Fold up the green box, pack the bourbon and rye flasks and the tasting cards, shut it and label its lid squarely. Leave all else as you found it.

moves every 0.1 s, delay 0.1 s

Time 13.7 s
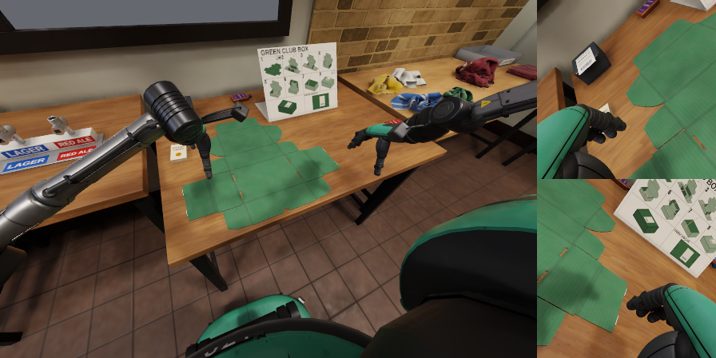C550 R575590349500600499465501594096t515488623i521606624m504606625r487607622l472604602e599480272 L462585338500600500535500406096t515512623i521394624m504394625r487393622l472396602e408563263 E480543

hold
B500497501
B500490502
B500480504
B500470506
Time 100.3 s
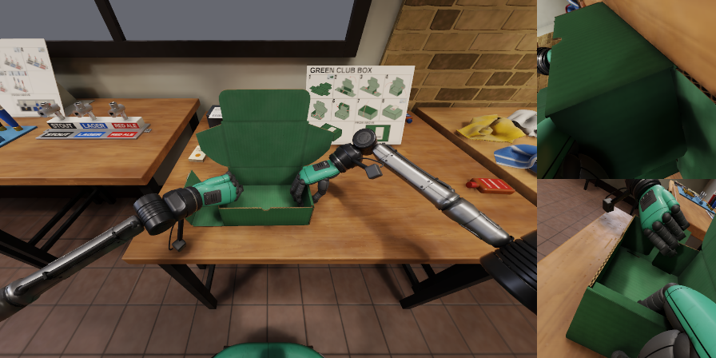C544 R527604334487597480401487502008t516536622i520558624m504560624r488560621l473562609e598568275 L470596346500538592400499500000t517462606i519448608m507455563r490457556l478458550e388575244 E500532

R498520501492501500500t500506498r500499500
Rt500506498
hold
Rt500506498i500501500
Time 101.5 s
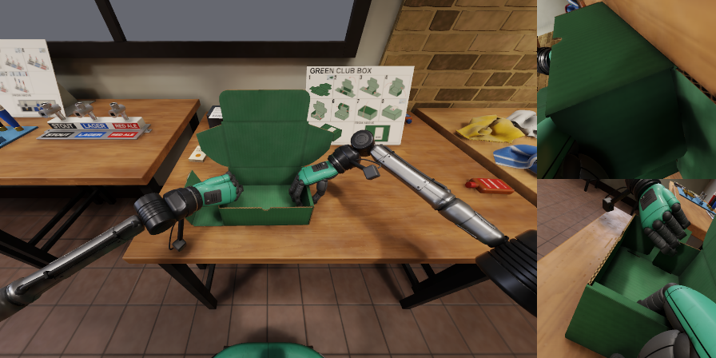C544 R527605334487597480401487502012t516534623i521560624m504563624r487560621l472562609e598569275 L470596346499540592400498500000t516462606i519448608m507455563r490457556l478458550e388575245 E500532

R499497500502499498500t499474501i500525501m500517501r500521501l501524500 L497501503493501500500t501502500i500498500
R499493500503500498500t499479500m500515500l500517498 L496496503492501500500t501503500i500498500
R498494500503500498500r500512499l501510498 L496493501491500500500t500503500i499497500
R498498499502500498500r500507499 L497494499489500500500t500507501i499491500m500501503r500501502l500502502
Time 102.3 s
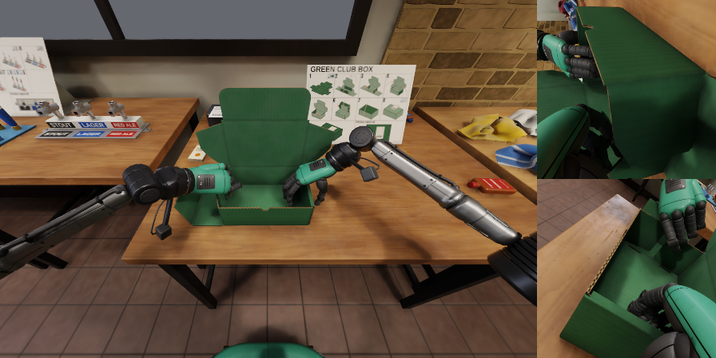C545 R526603334494599490400494501066t515506624i521587625m504587625r487588622l473590609e600566274 L467595343498571571400500498020t516478607i517430608m507457570r490460561l479460555e386566252 E500532

R497501500503500497500 L495502491480497499500r500499503l500500502
R497501500502500497500 L496501488479498499500r500500502
R497501501502500498500 L498501483478499499500
R497501501503500497500 L504501483480500499500r500501501l500500501
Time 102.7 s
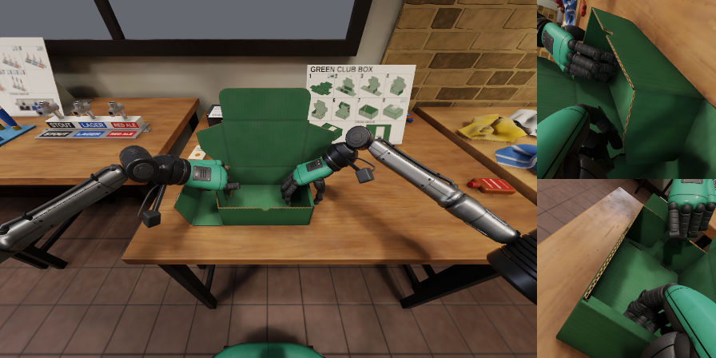C545 R525603334498600494400498501066t515506624i521587625m504587625r487588622l473590609e600566275 L465596338498589546400500495026t516482606i516425608m507457574r490459565l478460558e387564256 E500532

R497500500503500497500 L515500490485501499500
R497500500503500497500 L524499497489501498500r500500501
R497501500502500498500 L528498501491500498500l501501501
R498502501502500498500 L522491501492500497500
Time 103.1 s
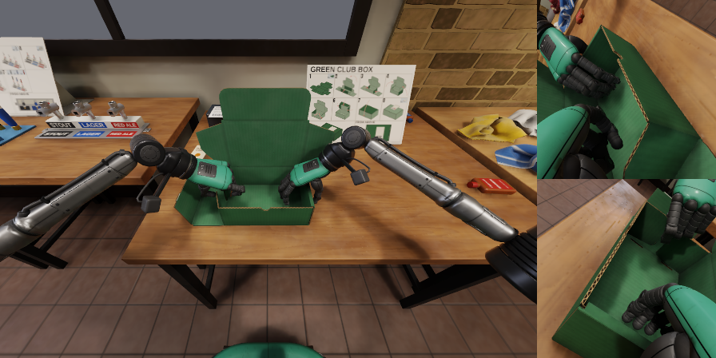C545 R523603334502600498400502501066t515506624i521587625m504587625r487588622l473590609e599565275 L472596334501597526400502496026t516482606i516425608m507457574r490460566l478460558e394567264 E500532

R499506500 L507472501494500494500
R499510500 L488461502497500492500
R500512499 L469468503499500491500
R501512499i500501500 L455482504499500490500
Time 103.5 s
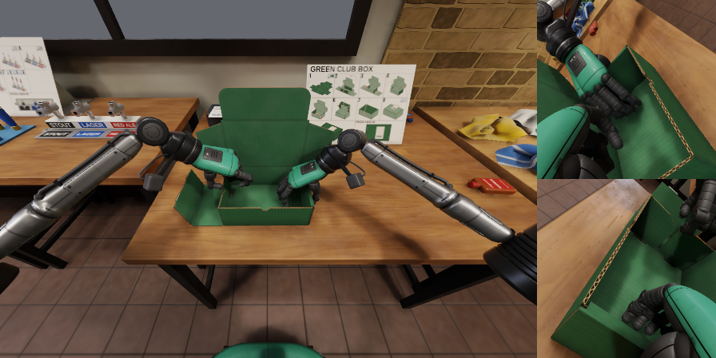C545 R523605335503600500400503501065t515506624i521586625m504587625r487588622l473590609e599566275 L472585334510598519401511495026t516482606i516425608m507457574r490460566l479461559e392564264 E500532

L448492505499501490500
Rm500501501 L448502506500501491500
L453515507500501491500
Ri501502500m500502501 L463521507500501492500
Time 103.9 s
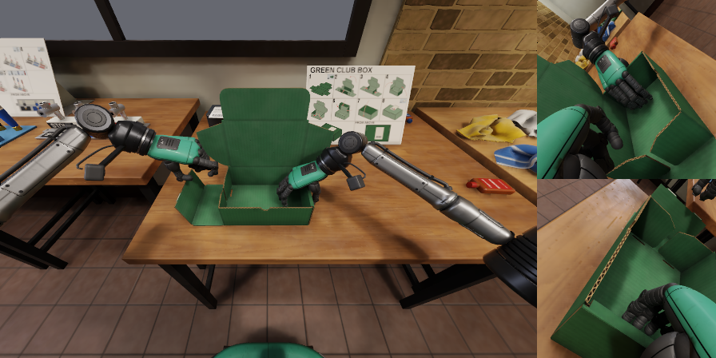C545 R523605335501600500400501501065t515506624i521586625m504586625r487588622l473590609e599567275 L452582336524595519403525496026t516482606i516425608m507457574r490460566l479461559e386563254 E500532

L480514504
Rt501501501 L495505502500500499500
R501511499i500503501
Rm499503502
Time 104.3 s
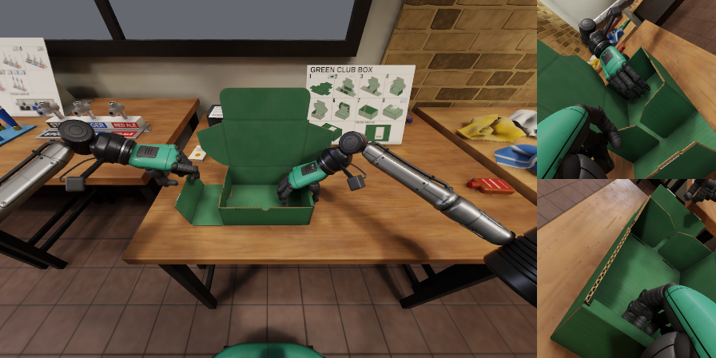C545 R523605335501600500400501501065t515506625i521586625m504587625r487588622l473590609e599567275 L444587337530593519405531497026t516482606i516425608m507457574r490460566l479461559e385564252 E500532

hold
hold
Rt500498500m500501501r500499500l500499500 L500499500
Rt500503500i500499500m500499500r500494500l500494500
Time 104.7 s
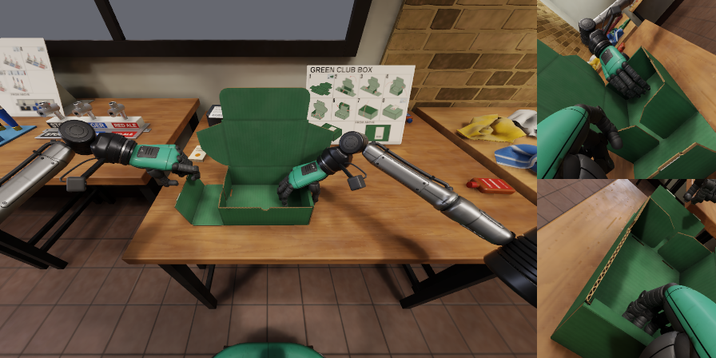C545 R523605335500600500400500501065t515506625i521586626m504586625r487588622l473589609e599567275 L445587337530594519405531497026t516482606i516425608m507457574r490460566l479461559e385564252 E500532

Rt500506500i500498500m500498500
hold
Rt500505500i500497500m500497500r500497500l500498500
L500501501t500498500i500502500
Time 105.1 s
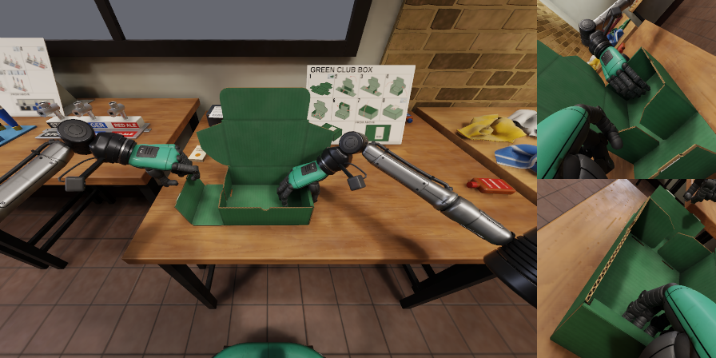C545 R523605335500600500400500501060t515511625i521585625m504586625r487582622l473583609e599567275 L445586337529594519405531497026t516482606i516425608m507457574r490460566l479461559e385564252 E500532

Rt500501500m500498500 L499508501t500495500i500505500
Rt500499499i500498500 L499517502
Rt500498499i500499500 L499523502500501500500i501505500
Rt500498500 L500523502i500505500
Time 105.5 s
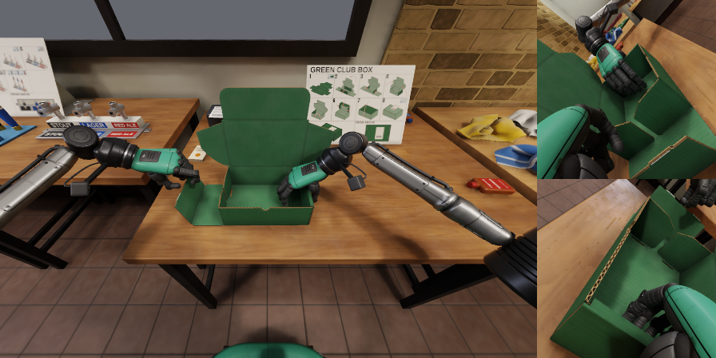C545 R523605335500600500400500501060t515510624i521585625m504585625r487581622l473582609e599567275 L444592337530594519405531498019t516477606i517430608m507457574r490460566l479461559e386566252 E500532

Rt500498501m500499501 L500516502i501505500
Ri500500501 L500507501t501497500i501505500
Rt500499500 Lt501496500i501505500
Lt501496500i501505500
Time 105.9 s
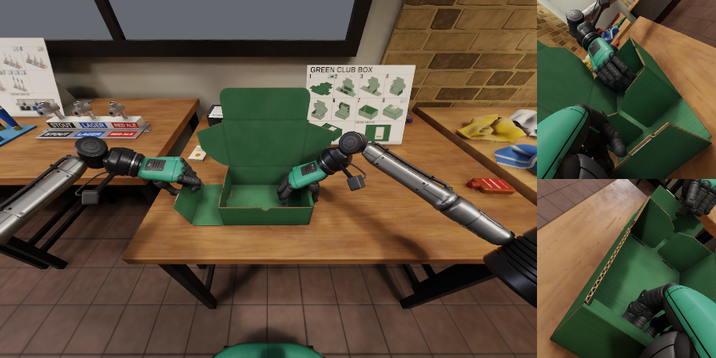C545 R523605335500600500400500501063t515507625i521585625m504586625r487581622l473582609e599567275 L444596337530594519405531498013t517474607i518436608m507457574r490460566l479461559e386567251 E500532

Lt500496500i500505500
Lt500496500i500505500
Lt500496500i500505500
Lt500496500i500505500
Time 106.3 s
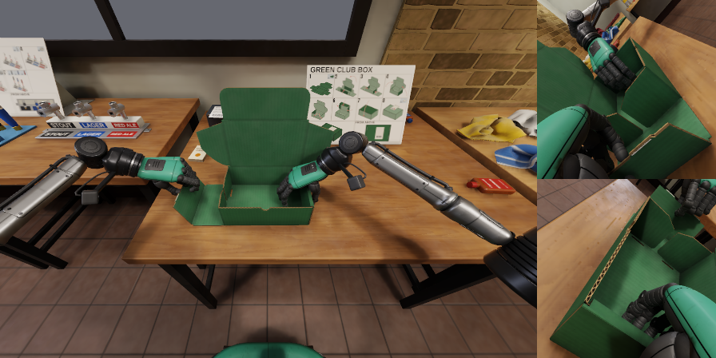C545 R523605335500600500400500501063t515507624i521585626m504585625r487581622l473582609e599567275 L444596337530594519405531498005t517469607i518443608m507457574r490460566l479461559e386567251 E500532

Lt500496500i500505500
Lt500501500i501505500
Lt501498498i501502498r500500499
Lt501492495i501506495m500500497r500500497l500500498
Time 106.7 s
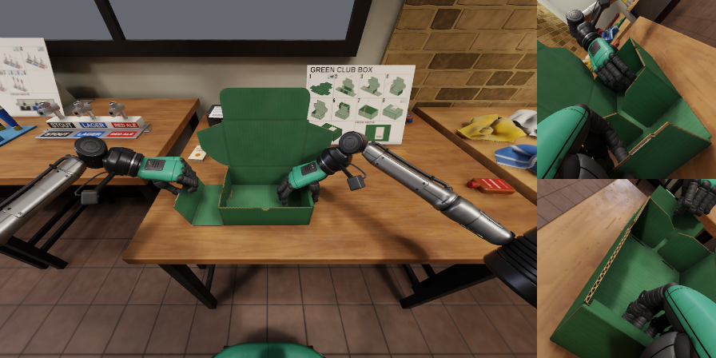C545 R523605335500600500400500501063t515507624i521585626m504585625r487581622l473582609e599567275 L444596337530594519405531498000t517468607i519448608m507457574r490460566l479461559e386567251 E500532

Lt502486492i502509492l500500497
L500500501t501486492i502510493m500500497r500500497l501500497
L504495501499500503500t501485492i502511494m500500497r500500497l501499497
L509488501499499507500t502484492r500500497
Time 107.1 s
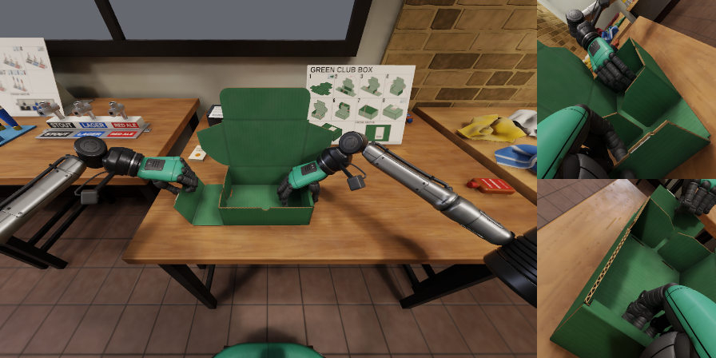C545 R523605335500600500400500501063t515507624i521585626m504585625r487581622l473582609e599567275 L445595337528594519404529498000t518465606i520451605m507455572r490460562l479461556e386567252 E500532

L515483501499498511500t502484491m500500497r500500497l500500498e499488511
L520480501499498513500m500500497r500500497l500500498
L524479501499497514500i502510492m500500497l500500498
L528481501499497514500m500500497r499499498l500499498
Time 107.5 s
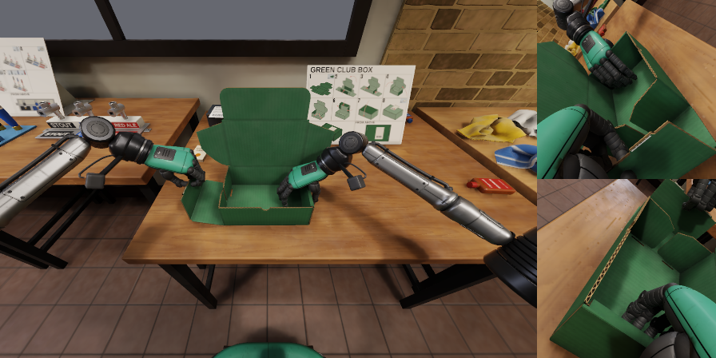C545 R523605335500600500400500501063t515507624i521585626m504585625r487581622l473582609e599567275 L451588337509598518401510494000t517465607i520451607m507454568r491460559l479460553e387562258 E500532

L531484501499497515500
L533488501499498515500i502512491m500500497r500499498l500499499
L534492501499498515500
L534496501499498514500
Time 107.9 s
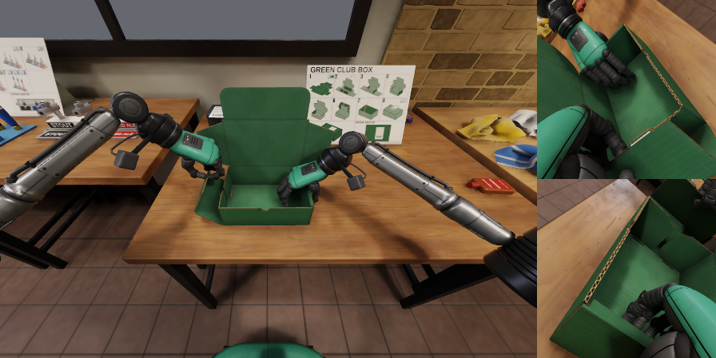C545 R523605335500600500400500501063t515507624i521585626m504585625r487581622l473582609e599567275 L464582337486598516401487490000t517465606i520450608m507454565r490459557l479459551e396560271 E500532

L524499501499498510500i503513489m500500498r499498499l500499499
hold
hold
hold
